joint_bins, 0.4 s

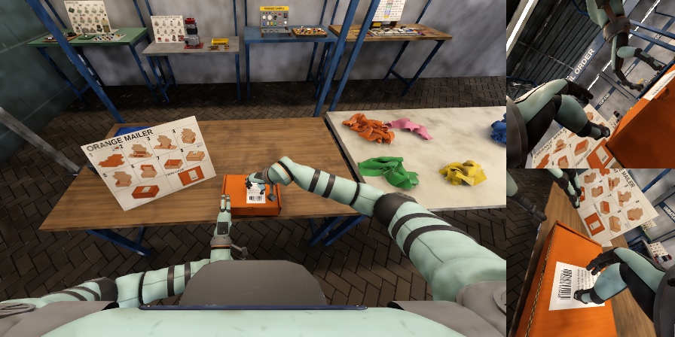R joints 45 31 -61 94 -148 59 172, 435 -10 909, 0 0 -100, 54 84 0, 42, tips 13 12 105, 18 67 106, 3 67 105. L joints 11 28 -75 101 -58 -97 131, 356 97 929, 89 9 -44, -45 5 -89, 59, tips 12 -4 105, 18 -75 105, 4 -75 105. Torso joints 372. Base. Head 0 50. Camera 79 0 1497, 62 0 -79, 0 -100 0

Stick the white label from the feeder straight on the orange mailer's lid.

107 115 143 120 109 132 119 139 128 128 128 128 128 128 128 128 128 150 207 123 177 150 188 140 194 128 128 128 128 128 128 128 128 128 128 128 128 128 128 128
